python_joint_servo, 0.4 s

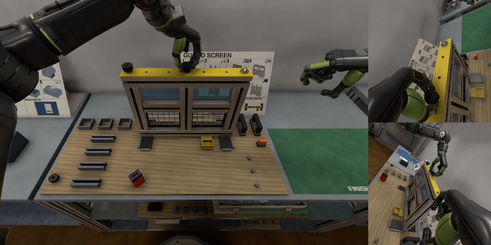R joints 78 76 -61 86 135 -77 -59, 464 -341 343, 12 32 -94, 32 88 35, 25, tips 16 19 106, 17 75 108, 6 44 74, -10 40 66, -22 39 59. L joints 101 20 -81 74 95 -68 2, 569 -9 354, 0 1 -100, -59 81 1, 24, tips 16 -27 124, 24 -67 125, 6 -66 125, -10 -42 56, -22 -42 51. Torso joints 459. Base. Head 0 49. Camera 103 -3 625, 66 0 -75, 0 -100 0
right.servo_j([1.369, 1.318, -1.071, 1.496, 2.349, -1.336, -1.036])
right.gripper.move(0.025)
right.move_thumb(0.016, 0.019, 0.106)
right.move_index(0.017, 0.075, 0.108)
right.move_middle(0.006, 0.044, 0.074)
right.move_ring(-0.010, 0.040, 0.066)
right.move_little(-0.022, 0.039, 0.059)
left.servo_j([1.754, 0.343, -1.417, 1.290, 1.649, -1.184, 0.037])
left.gripper.move(0.024)
left.move_thumb(0.016, -0.027, 0.124)
left.move_index(0.024, -0.067, 0.125)
left.move_middle(0.006, -0.066, 0.125)
left.move_ring(-0.010, -0.042, 0.056)
left.move_little(-0.022, -0.042, 0.051)
torso.move(0.459)
base.move(0.000, 0.000, 0.000)
head.move(0.000, 0.849)

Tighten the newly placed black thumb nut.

right.servo_j([1.368, 1.320, -1.071, 1.498, 2.350, -1.334, -1.037])
right.move_thumb(0.016, 0.019, 0.107)
right.move_middle(0.006, 0.044, 0.073)
right.move_ring(-0.010, 0.040, 0.065)
right.move_little(-0.021, 0.039, 0.059)
left.servo_j([1.688, 0.154, -1.254, 0.809, 1.948, -1.509, -0.914])
left.gripper.move(0.010)
left.move_thumb(0.015, -0.038, 0.121)
left.move_index(0.023, -0.059, 0.123)
left.move_middle(0.006, -0.060, 0.123)
left.move_ring(-0.010, -0.043, 0.056)
left.move_little(-0.021, -0.042, 0.051)
torso.move(0.460)
